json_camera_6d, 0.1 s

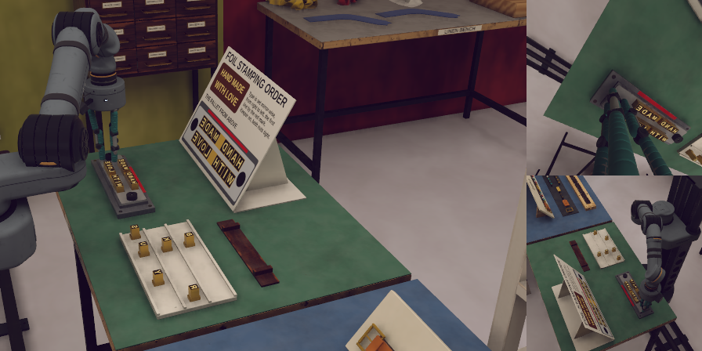R -397 -56 1848, -2 89 46, 97 -9 21, 25. Base. Camera 853, 2 -88 -47
{"arm": {"position": [-0.397, -0.056, 1.848], "rotation": [-0.226, -0.452, 0.863, 0.974, -0.086, 0.210], "gripper": 0.025}, "base": [0.000, 0.000, 0.000]}

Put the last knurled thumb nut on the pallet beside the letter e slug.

{"arm": {"position": [-0.397, -0.055, 1.848], "rotation": [-0.192, -0.454, 0.870, 0.981, -0.070, 0.180], "gripper": 0.015}, "base": [0.000, 0.000, 0.000]}
